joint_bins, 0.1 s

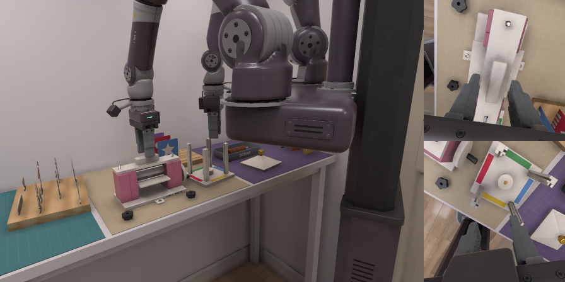R joints -25 8 45 113 0 14 4, 305 -74 170, 0 0 -100, 36 -93 0, 44. L joints -12 31 32 93 0 23 -100, 436 107 143, 1 0 -100, 92 -39 1, 42. Torso joints 803. Base. Camera -137 676 388, 50 -82 -27, -86 -51 -3

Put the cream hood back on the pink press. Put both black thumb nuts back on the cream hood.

124 130 127 126 128 129 138 120 133 122 129 133 128 127 144 115 128 128 128 128
